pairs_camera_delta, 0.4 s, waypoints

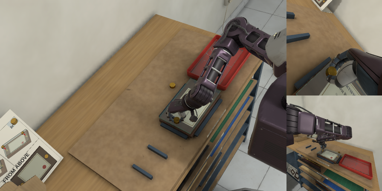R 137 97 1215, 15 62 77, -92 -20 34, 18, tips 12 25 104, 20 56 105, 5 56 104, -8 34 52, -17 33 47. Base. Camera 1089, -15 -62 -77

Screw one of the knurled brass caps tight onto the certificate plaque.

position x=-1 y=+0 z=+1 rotation rx=+6.8 ry=+28.3 rz=+35.1 grip=-14 thumb thumb_x=+2 thumb_y=+11 thumb_z=-3 index index_x=-1 index_y=-6 index_z=-2 middle middle_x=+0 middle_y=-4 middle_z=-1 ring ring_x=+0 ring_y=+0 ring_z=-3 little little_x=+0 little_y=+0 little_z=-2 | base forward=+0 left=+0 turn_left=+0.0
